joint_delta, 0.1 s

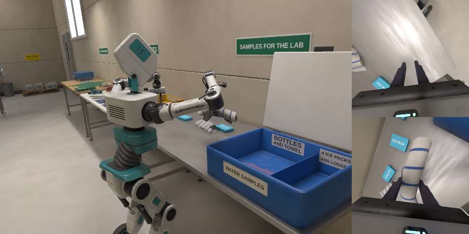R joints 116 61 -93 106 -85 87 124, 507 -287 239, 36 8 -93, -91 -18 -37, 58. L joints 111 49 -101 83 -77 97 -99, 512 318 181, 0 0 -100, -74 68 0, 30. Torso joints 300. Base. Camera -794 -1277 687, 66 70 -28, 71 -70 -7

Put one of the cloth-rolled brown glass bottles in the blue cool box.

R506504500494496506503490 L500500500500500500500500 B500500500
